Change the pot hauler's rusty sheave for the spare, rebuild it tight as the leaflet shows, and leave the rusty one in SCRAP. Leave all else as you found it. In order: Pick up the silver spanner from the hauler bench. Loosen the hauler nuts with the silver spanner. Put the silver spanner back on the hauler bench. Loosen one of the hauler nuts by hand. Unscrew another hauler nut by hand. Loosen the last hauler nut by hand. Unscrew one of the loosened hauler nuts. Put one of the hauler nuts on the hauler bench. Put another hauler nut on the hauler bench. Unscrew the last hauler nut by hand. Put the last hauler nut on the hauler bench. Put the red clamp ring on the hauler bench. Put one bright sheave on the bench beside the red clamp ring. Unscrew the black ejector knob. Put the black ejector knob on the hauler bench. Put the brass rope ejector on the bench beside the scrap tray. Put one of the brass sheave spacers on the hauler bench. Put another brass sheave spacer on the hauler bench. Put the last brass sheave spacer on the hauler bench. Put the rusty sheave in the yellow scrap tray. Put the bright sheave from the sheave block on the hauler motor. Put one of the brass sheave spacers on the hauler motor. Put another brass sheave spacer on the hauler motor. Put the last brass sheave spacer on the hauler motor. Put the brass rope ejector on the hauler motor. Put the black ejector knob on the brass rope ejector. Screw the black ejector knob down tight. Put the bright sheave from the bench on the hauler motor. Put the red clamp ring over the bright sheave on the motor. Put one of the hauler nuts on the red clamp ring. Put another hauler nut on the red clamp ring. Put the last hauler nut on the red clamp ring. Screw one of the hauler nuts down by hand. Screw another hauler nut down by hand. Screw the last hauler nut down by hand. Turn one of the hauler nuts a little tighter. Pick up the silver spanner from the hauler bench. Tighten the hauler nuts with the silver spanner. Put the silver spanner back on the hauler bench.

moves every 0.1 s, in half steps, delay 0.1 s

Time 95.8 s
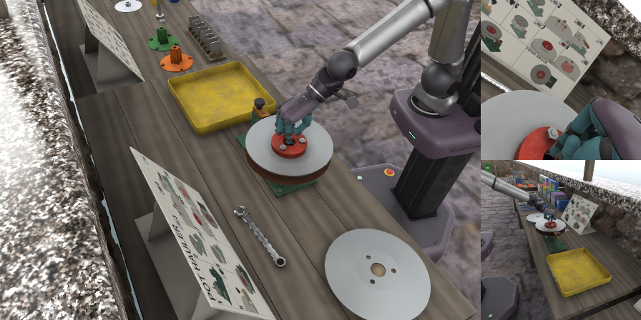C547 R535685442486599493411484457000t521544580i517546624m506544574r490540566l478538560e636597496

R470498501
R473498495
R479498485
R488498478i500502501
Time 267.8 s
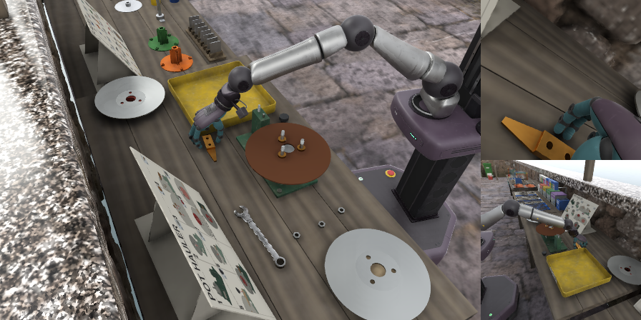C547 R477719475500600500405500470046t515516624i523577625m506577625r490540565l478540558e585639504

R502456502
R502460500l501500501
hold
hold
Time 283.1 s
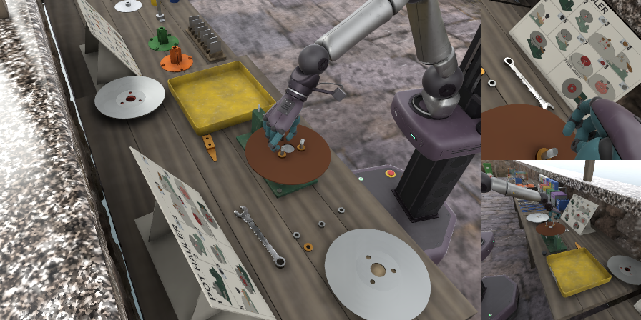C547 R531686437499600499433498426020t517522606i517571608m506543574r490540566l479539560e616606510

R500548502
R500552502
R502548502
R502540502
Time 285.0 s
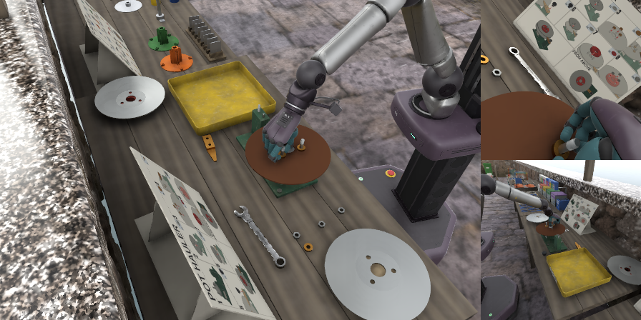C547 R531697437499600499433498426009t517528606i518562608m506543574r490540566l479539560e612608509

Rt500504498i501496498m500500497r500500497l500500498
Rt500506497i501493496
Rm500500497r500500497l501500497
Rt500507497i502491496m500500497r500500497
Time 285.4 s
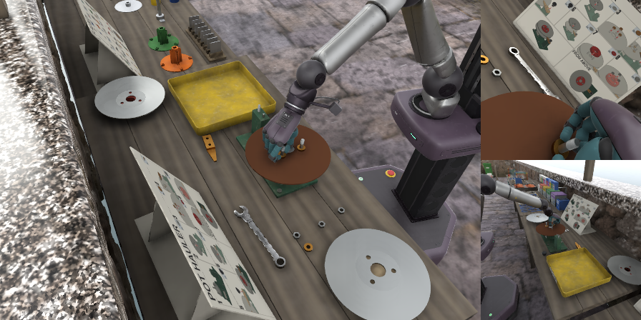C547 R531697437499600499433498426008t518530606i518562608m506543572r490540563l479539558e612608509

Rm500500497r500500497l501500498
Rm500500497r500500497l500500498
hold
Rm500500497r500501497l500500498
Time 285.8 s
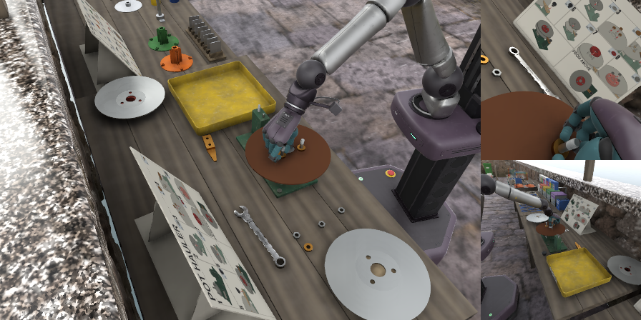C547 R531697437499600499433498426008t518530607i519562608m506543568r490540560l479539555e612608509

hold
Rm500500497r500501498l500501498
hold
Rm500501498r499501499
Rm500501498r499501499l500501499
hold
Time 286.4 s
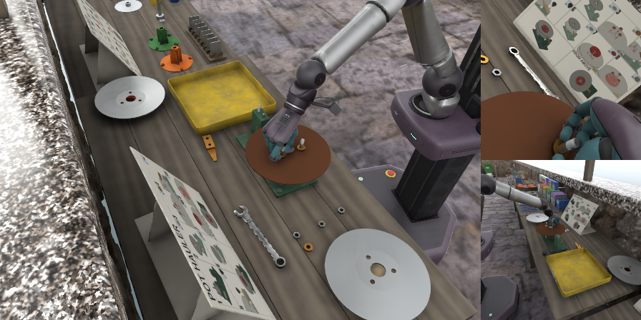C547 R531697437499600499433498426008t518530607i519562608m506544563r490542557l478541552e612608509

R500494502
R500482502r500501499l500501499
R500468502
R502458502
R502454502
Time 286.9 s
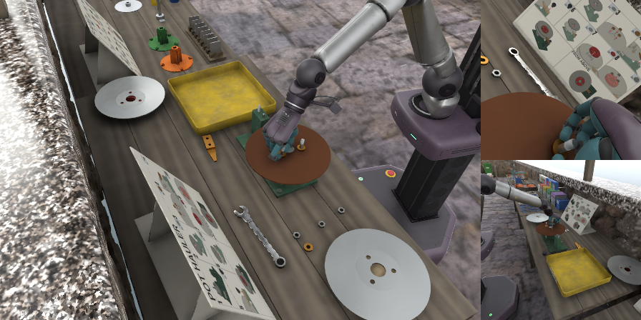C547 R531694437499600499433498426008t518530607i519562608m506544563r490542556l478542551e613608509

R502454502
R502450500
R502446500500500498500
R513446483500502498500
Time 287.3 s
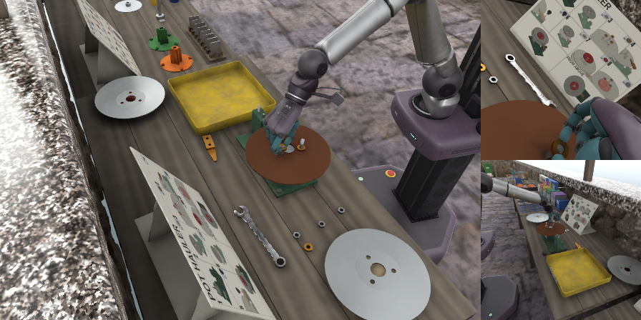C547 R531687437499600499433498426008t518530607i519562608m506544563r490542556l478542551e616606509

R533454458500504500500
R556468427500504500500
R573482404500506500500
R581492391500506500500
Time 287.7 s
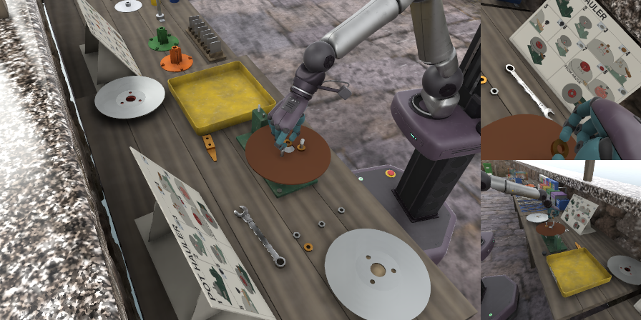C547 R534681432499600499432499427008t518530607i519562608m506544563r490542556l478542551e619604507

R585496382500506500500
R587498380498506500500
R589498379498506500500
R587506383498508500500
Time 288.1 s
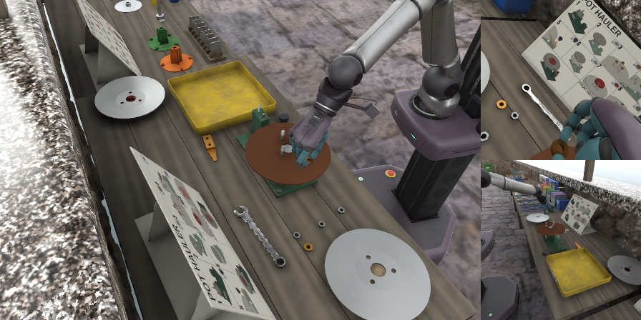C547 R548680412499600499430499429008t518530607i519562608m506544563r490542556l478542551e625602494

R584522388500508500500
R571552405500508500500
R551588430500508500500
R532618460
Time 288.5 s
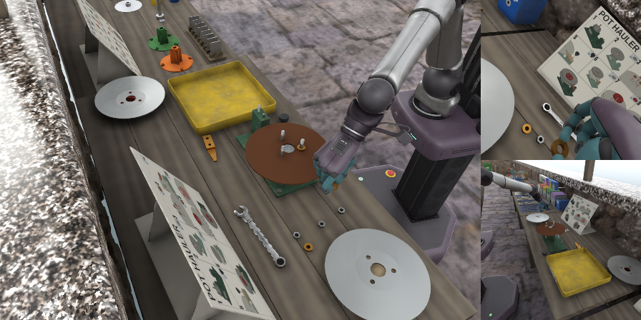C547 R560685395499600499427499432008t518530607i519562608m506544563r490542556l478542551e627603483

R515636483498506502500
R508640497498506502500
R504632501498506500500
R502614502500506500500
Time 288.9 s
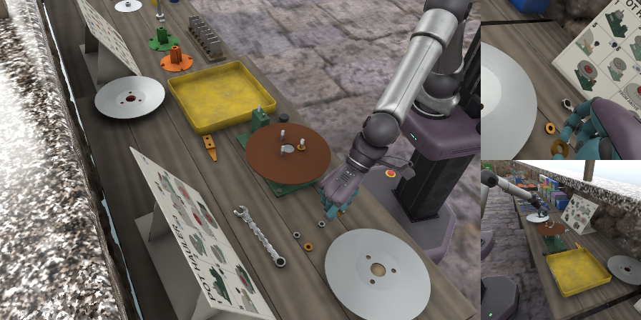C547 R562705391499600499424498435008t518530607i519562608m506544563r490542556l478542551e625608473

R502592502500504500500
R502570502
R502554502
R501538504
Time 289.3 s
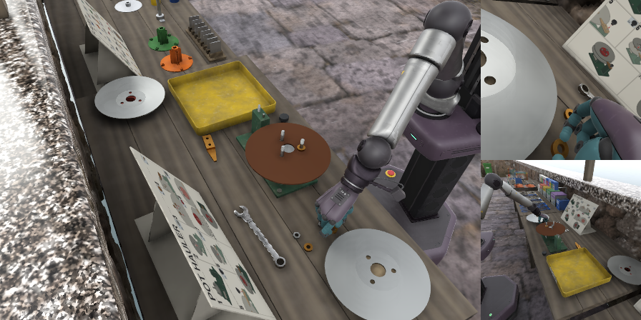C547 R563719391499600499423499436008t518530607i519562608m506544563r490542556l478542551e624612466

hold
hold
hold
hold
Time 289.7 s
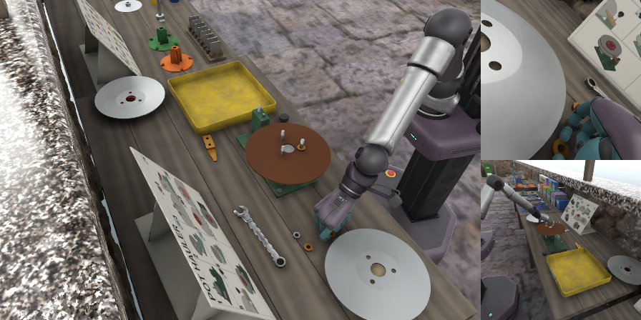C547 R563724391499600499423498436008t518530607i519562608m506544563r490542556l478542551e624614464

Rt500504498i501495498
Rt500499500i500499500
Rt500498500i500502500
Rt500495500i500504500
Rt499491501i499510499m500499503r500499502l500499501
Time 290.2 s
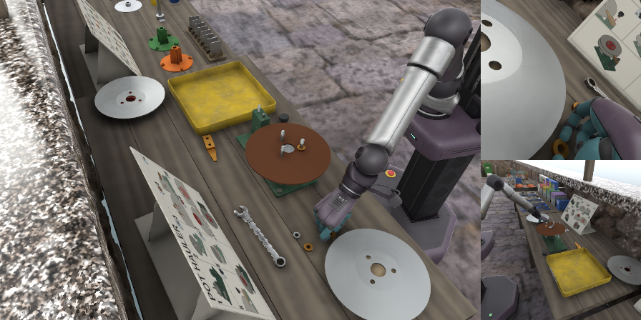C547 R563724391499600499423498436009t518529607i519563608m506544563r490542556l478542551e624614463

Rt499490501i498510499m500499506r500497503l501498505
Rt499492500i498506500m500500507r500498506l500499503
R502500502i499501500m500500506r500499504l501499505
Rm500500505r500500503l501499504
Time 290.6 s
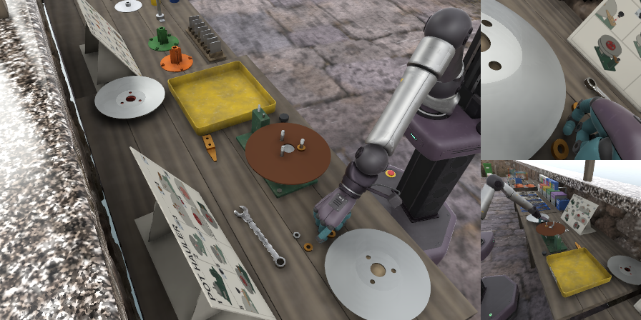C547 R563724391499600499423499436024t517520607i517573607m506543568r490540559l478540554e624614464

Rt500500499i500499500m500500504r500500502
R502488502500502500500r500500502l500499502
R500470502500506500500t501501499r500500502
R500446502500514500500t500502500i500497499r500500503
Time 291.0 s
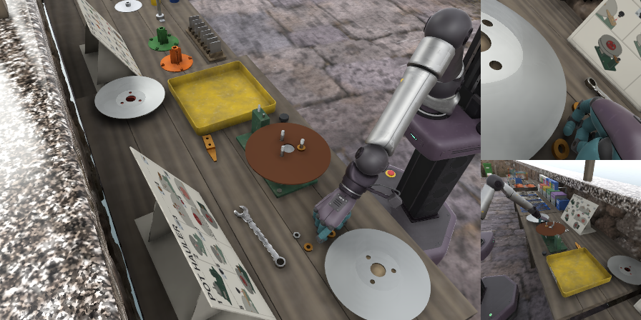C547 R563724391499600499423499437024t517519606i517572607m506544574r490540564l478539559e625613464

R500424502498526500500t500511498i501489496m500500498r500501500l501501499e539474512
R502410502500536500500t500502500i500501500m500500501r500500501l501500501e550472508
R502400502500544500500t500505499i500497499m500500499r500501500l501500500e556472505
R502394502500548500500t500497501i499506502m500500501r500500501l500500501e555476503
